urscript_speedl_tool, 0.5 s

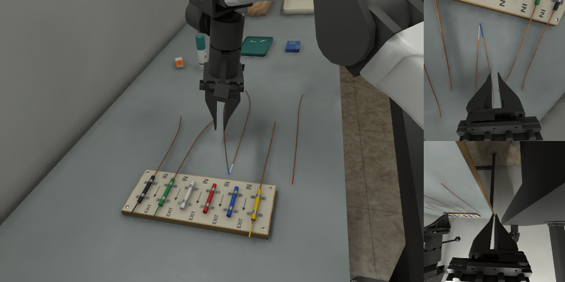R 299 334 642, -29 67 -69, 91 -3 -41, 4. L -20 368 522, -15 99 4, -99 -15 0, 14. Camera 1214, -6 61 79, 100 10 0

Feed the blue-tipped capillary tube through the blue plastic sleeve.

speedl(in_tool([0.000, 0.000, 0.000, 0.00, 0.00, 0.00]), a=5) # right
rq_move(243) # right
speedl(in_tool([-0.010, -0.012, 0.014, 0.04, 0.03, -0.03]), a=5) # left
rq_move(208) # left
